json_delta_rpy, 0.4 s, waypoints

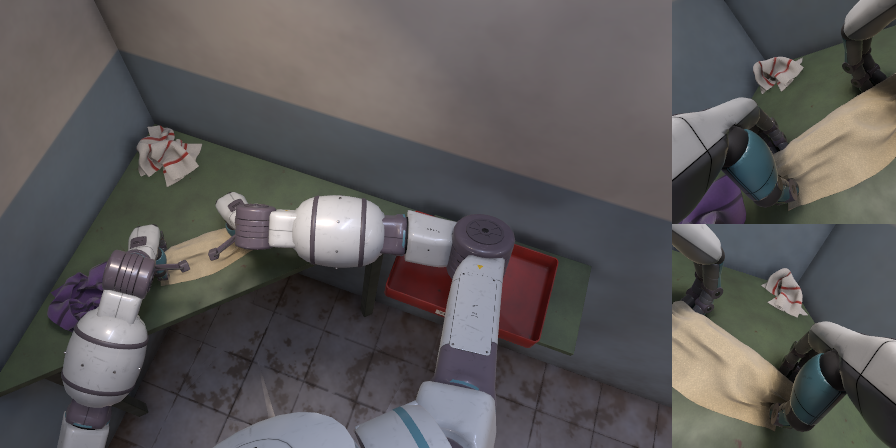R 742 -89 20, 1 0 -100, 100 10 1, 42, tips 21 23 153, 30 87 155, 6 83 154. L 737 105 21, 0 0 -100, -100 8 0, 43, tips 21 -22 153, 30 -85 155, 6 -85 155. Base. Camera 111 -87 1286, 40 -16 -90, -38 -92 0

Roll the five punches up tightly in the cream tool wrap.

{"right": {"position": {"x": 0.0, "y": -0.3, "z": -3.9}, "rotation": {"roll": -0.1, "pitch": 0.0, "yaw": 0.0}, "grip": 0.23, "thumb": {"thumb_x": 0.3, "thumb_y": 6.8, "thumb_z": 0.0}, "index": {"index_x": 0.0, "index_y": -7.6, "index_z": -0.3}, "middle": {"middle_x": 0.0, "middle_y": -8.2, "middle_z": 0.0}}, "left": {"position": {"x": 0.2, "y": 0.0, "z": -3.8}, "rotation": {"roll": 0.1, "pitch": 0.0, "yaw": 0.0}, "grip": 0.22, "thumb": {"thumb_x": 0.9, "thumb_y": -9.0, "thumb_z": 0.0}, "index": {"index_x": 0.0, "index_y": 9.8, "index_z": 0.2}, "middle": {"middle_x": 0.0, "middle_y": 8.2, "middle_z": 0.0}}, "base": {"forward": -0.1, "left": 0.1, "turn_left": 0.0}}
